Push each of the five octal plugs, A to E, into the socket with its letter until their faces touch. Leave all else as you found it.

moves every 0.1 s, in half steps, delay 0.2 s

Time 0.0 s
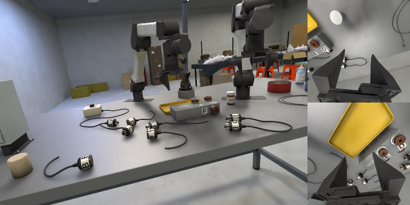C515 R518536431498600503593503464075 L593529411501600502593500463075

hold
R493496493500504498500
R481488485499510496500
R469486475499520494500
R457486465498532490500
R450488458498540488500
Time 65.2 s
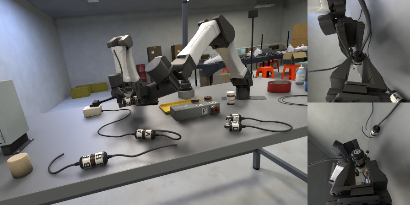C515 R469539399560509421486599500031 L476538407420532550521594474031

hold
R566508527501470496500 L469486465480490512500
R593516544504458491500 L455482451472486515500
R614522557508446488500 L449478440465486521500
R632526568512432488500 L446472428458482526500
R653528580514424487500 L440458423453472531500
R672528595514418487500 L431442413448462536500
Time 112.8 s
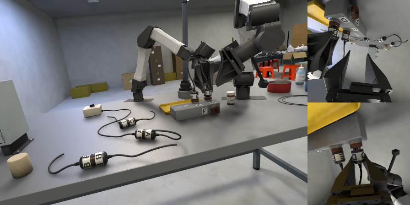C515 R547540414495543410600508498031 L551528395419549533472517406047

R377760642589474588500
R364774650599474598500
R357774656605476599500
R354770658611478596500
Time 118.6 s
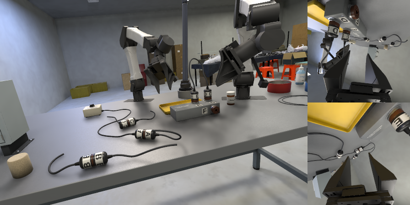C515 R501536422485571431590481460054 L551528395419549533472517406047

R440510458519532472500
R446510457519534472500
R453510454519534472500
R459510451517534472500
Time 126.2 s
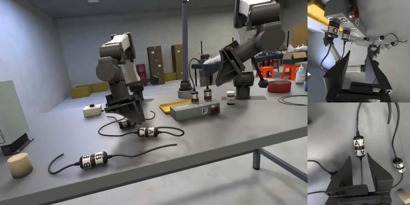C515 R481547379517597482491483402046 L551528395419549533472517406047

R494472521
R496482513
R499488506502500498500
R499490504
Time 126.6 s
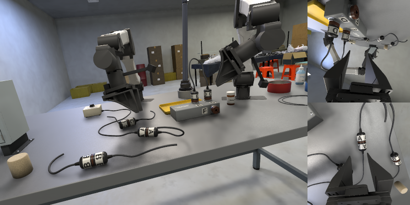C515 R480542383516597482491484402046 L551528395419549533472517406047

hold
hold
hold
hold
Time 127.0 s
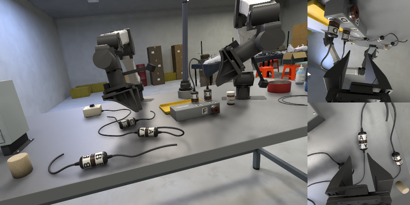C515 R479542383517597484491485402046 L551528395419549533472517406047

hold
hold
hold
hold
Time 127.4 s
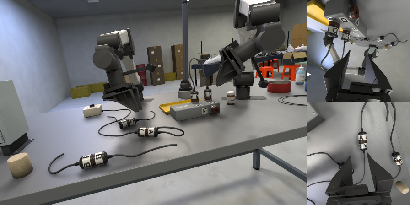C515 R480542383517597484491485402046 L551528395419549533472517406047

hold
hold
hold
hold
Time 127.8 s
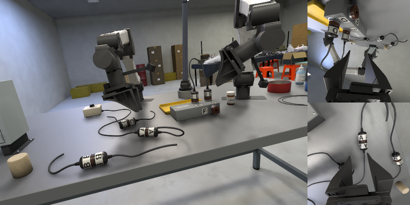C515 R480542383517597484491485402046 L551528395419549533472517406047

done
